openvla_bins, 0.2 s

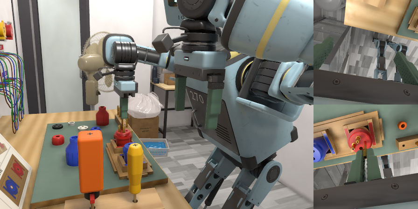R -114 34 779, -5 97 25, -37 -25 90, 6. L 74 17 451, -3 97 25, -37 -25 90, 110. Base. Camera 383, 5 -97 -25

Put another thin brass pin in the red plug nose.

127 147 133 128 128 128 1 128 128 128 128 128 128 255 128 128 128
